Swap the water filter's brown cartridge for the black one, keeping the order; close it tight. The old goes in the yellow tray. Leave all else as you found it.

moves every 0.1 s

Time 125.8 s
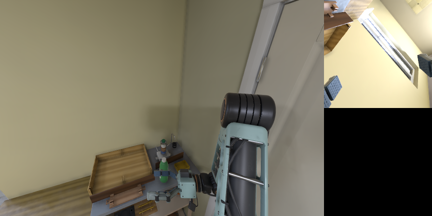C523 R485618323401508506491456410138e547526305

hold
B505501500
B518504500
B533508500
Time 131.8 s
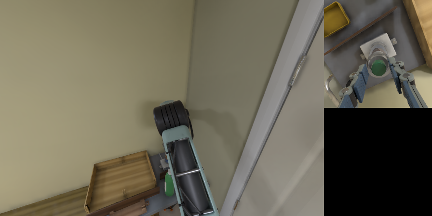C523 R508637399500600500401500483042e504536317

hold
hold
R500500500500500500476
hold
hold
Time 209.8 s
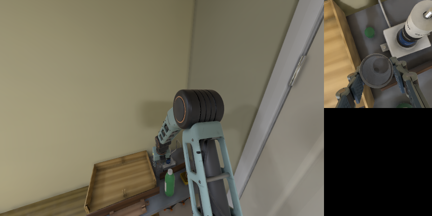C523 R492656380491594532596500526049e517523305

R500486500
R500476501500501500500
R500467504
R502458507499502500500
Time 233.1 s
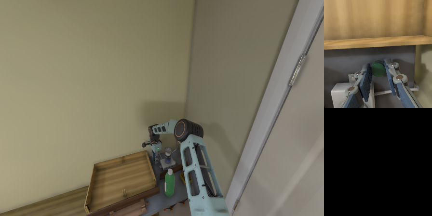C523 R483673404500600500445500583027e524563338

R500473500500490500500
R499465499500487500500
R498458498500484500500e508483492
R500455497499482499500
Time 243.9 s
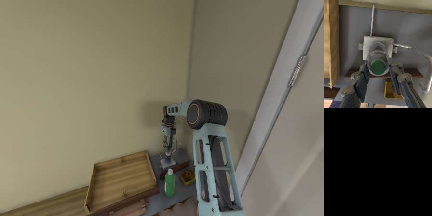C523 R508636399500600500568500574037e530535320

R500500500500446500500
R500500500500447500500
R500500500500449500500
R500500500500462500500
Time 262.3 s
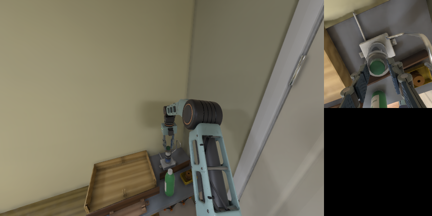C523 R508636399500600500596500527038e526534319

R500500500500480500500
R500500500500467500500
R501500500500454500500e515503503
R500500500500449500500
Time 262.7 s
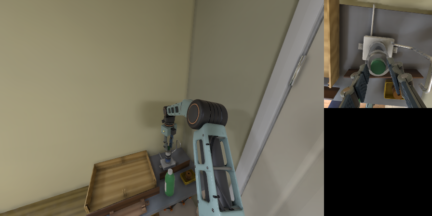C523 R508637399500600500567500574038e530535320

R500500501500448500500
R499501500500447500500
R500501500500446499500
R501500500500446499500
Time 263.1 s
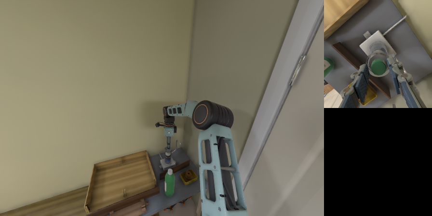C523 R508637399500600500493500600038e536537321

R500500500500446500500
R500500500499447500500
R500500500499447500500
R500500500500447500500e516508503
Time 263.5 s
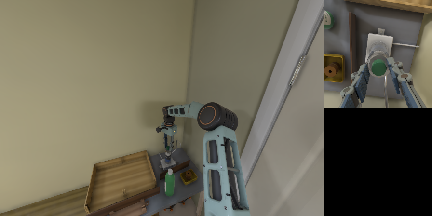C523 R508636399500600500423500564038e541540322

R500501500500447500500
R500500500500447500500
R499500500500448500500
R500500499500456500500
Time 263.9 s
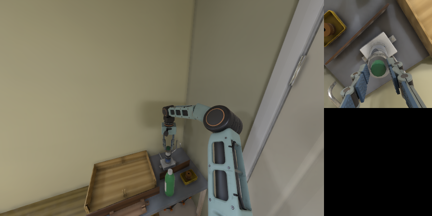C523 R508636399500600500400500492038e547543324

R500501499500467500487
R500500500500482500500
R500500501500493500500
R500500500500498501500
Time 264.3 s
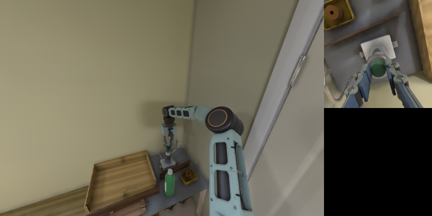C523 R508636399500600500405500468028e549545324

R500500500
hold
hold
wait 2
R500500500500512500500
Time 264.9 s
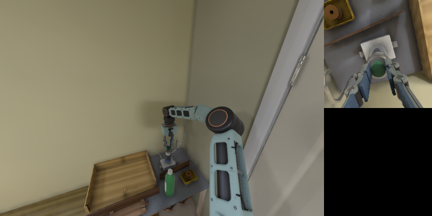C523 R508637399500600500405500470028e549545324

R500500500500526500500
R500500500500539500500
R500500500500549500500
R501500501500552500500
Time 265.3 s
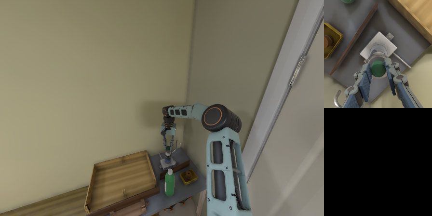C523 R508637399500600500402500522028e545542323

R501500500500554500500e491494498
R502500500500554500500
R502500500500553500500
R503500500500554500500
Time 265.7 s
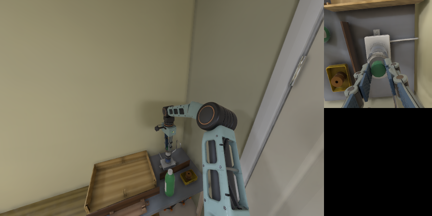C523 R508637399500600500457500590028e540539322

R503500499500553500500
R503500499500554499500
R503500499500554499500
R503499498500554499500
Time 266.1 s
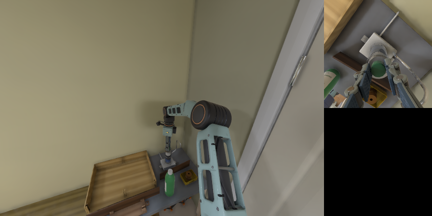C523 R508637400499600500535500594028e535537321

R503499498500552499500
R503499497500540499500
R503499497500526499500
R503499497500519499500
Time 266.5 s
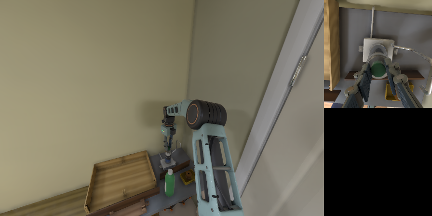C523 R508637400499600501578500563028e530535320

R503499497499517499500
R502499497499517499500
R502499496499518499500
R502499496499517500500
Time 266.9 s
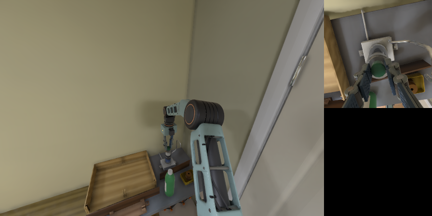C523 R508637400499600500592500539028e528535319

R502499496499517499500
R502499496499517499500
R502499496499518500500
R502499496499517500500
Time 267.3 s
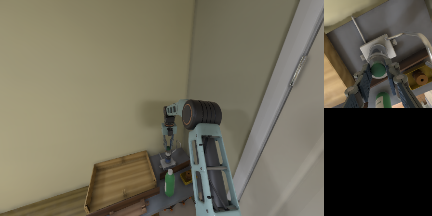C523 R508637400499600501599500514028e526535319

R501499496499519499500
R501499496499532500500
R501499496499546500500
R501499496499552500500e490499498
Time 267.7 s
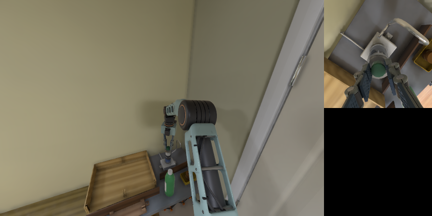C523 R508637400500600501592500460028e522534319

R500499496499551500500e491499498
R500499497499538500500
R500499497499525500500
R499499497500519500500
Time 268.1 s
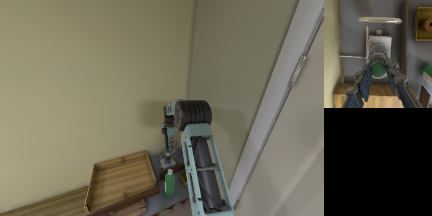C523 R508637400500600500559500419028e519534318

R499499497500517500500
R499499497499517500500
R499499498499520501500
R499499498500532501500
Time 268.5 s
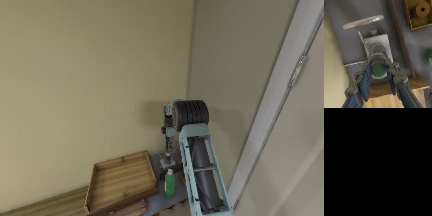C523 R508637399500600500532500405028e517534318

R499499498500545500500
R499499498500552500500
R499499499500552500500
R499499499500543500500
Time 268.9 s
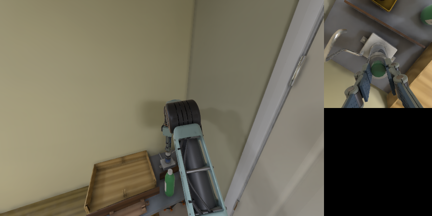C523 R508637399500600500459500409028e512535318

R499498499500532500500
R499498500500518500500
hold
hold
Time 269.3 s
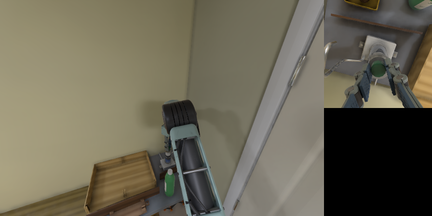C523 R508637399500600500440500420028e509535318

R499498500500499500510
R499498500500496500500
R500500500500487500500
R501501500500477500500
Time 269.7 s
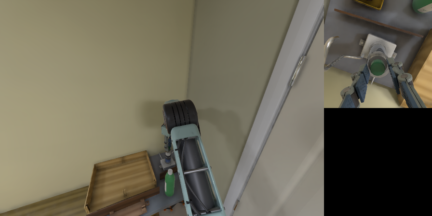C523 R508637399500600500451500413038e510535318

R501501499500466500500
R500500499500457500500
R500500500500453500500
R500500501499452500500
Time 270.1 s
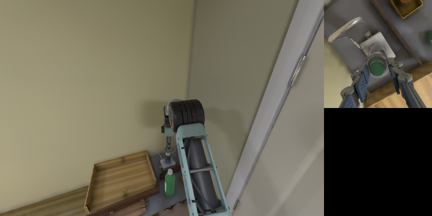C523 R508637399500600500514500401038e514534318

R500500500499452500500
R501501500500453500500
R501500500500453500500e515500501
R500500500500453500500
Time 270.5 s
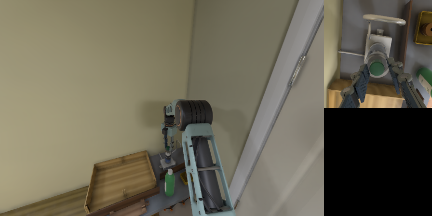C523 R508637399500600500576500435038e520534319

R500500500500452500500
R500500499500453500500
R500500500500461500500
R500500500500471500487
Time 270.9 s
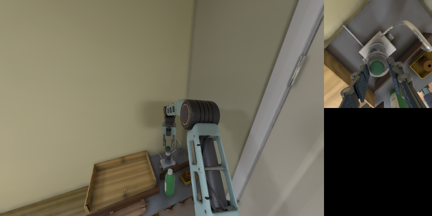C523 R508637399500600500600500492038e524534319

R500500500500483500500
R499500500499493500500
R501500500
hold
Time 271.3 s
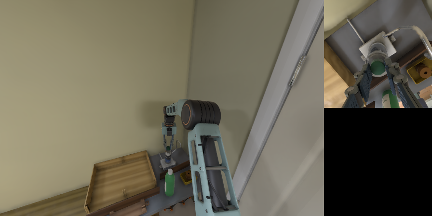C523 R508637399500600500600500503027e525535319

hold
R501500500500512500500
R501500500500524500500
R501500500500535500500
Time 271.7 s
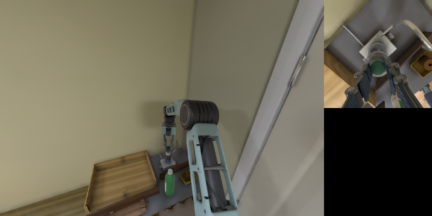C523 R508637399500600500598500480027e524534319

R501500500500545500500
R501500500500549500500
R502500500500550500500
R502500500500549499500
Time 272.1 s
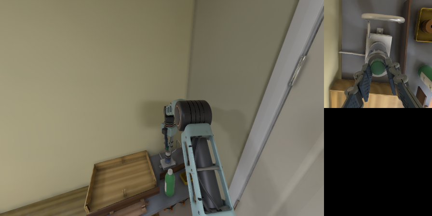C523 R508637399499600500560500420028e519534319

R500500500500485500500
hold
hold
hold
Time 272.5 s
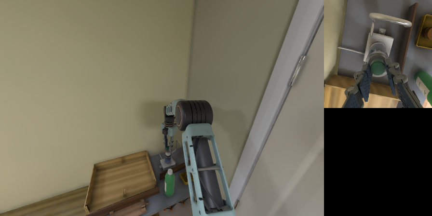C523 R508637399499600500576500435027e520534319

hold
R500500499500500500490
hold
hold
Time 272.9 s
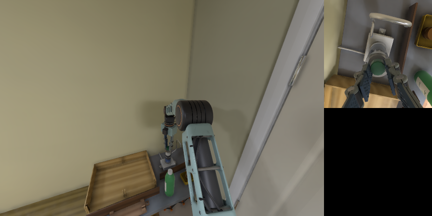C523 R508637399499600500576500435027e520534319

hold
R500500500500501500500
R500500500500506499500
R500500500500511499500
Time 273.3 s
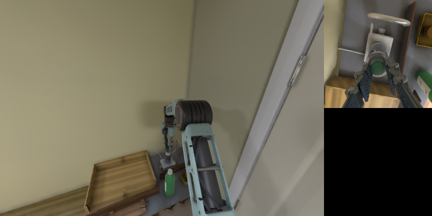C523 R508637399499600500573500431027e519534319

R500500499500513499500
R500500499500512499500
hold
hold
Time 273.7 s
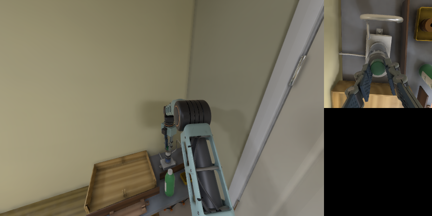C523 R508637399500600500565500424027e518534318

R500500500500502499515
hold
hold
R500500500500501500500
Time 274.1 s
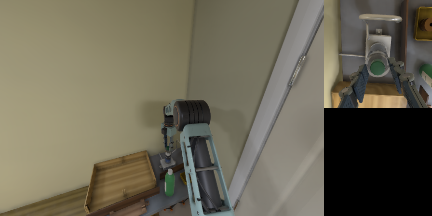C523 R508637399500600500563500423042e518534318

R500499500
R500494500
R500487500
R501479496500496500500
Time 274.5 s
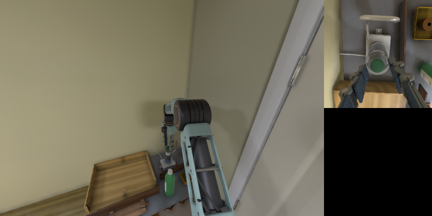C523 R508634399500600500563500422042e518533318

R501473491500491500500
R503472482500487500500
R504472473500483500500
R506477466499482500500
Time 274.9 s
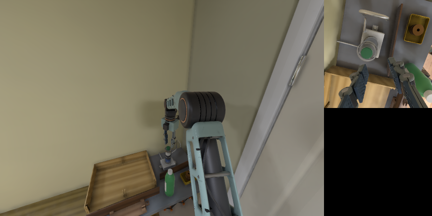C523 R509621390500600501579500439042e520525308

R507483462499483500500
R505491463499484500500
R504497467499486500500
R502503476499490500500
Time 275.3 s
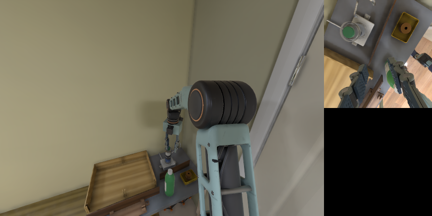C523 R511618375500600501591500458042e523516295

R500506486499494500500
R499505493499496500500
hold
hold
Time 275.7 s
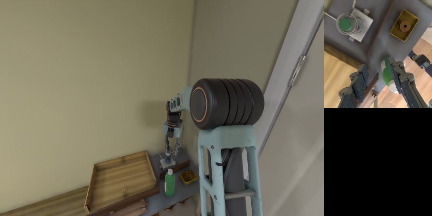C523 R511619372500600500593500462042e523515292

hold
R500500500
hold
hold
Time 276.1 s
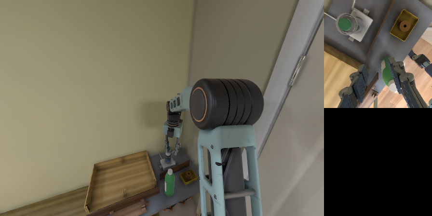C523 R511619372500600500593500462042e523515292

hold
hold
hold
hold
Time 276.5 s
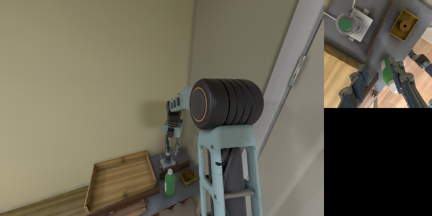C523 R511619372500600500593500462042e523515292

done
